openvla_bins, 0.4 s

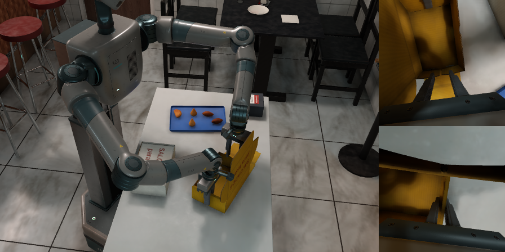R 82 316 1635, 0 73 68, -52 59 -62, 17. L 203 140 1755, -1 74 68, -84 -37 39, 46. Base. Camera 1371, 0 -74 -67

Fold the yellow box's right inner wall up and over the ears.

128 128 129 128 127 127 16 128 128 128 128 128 128 93 128 128 128
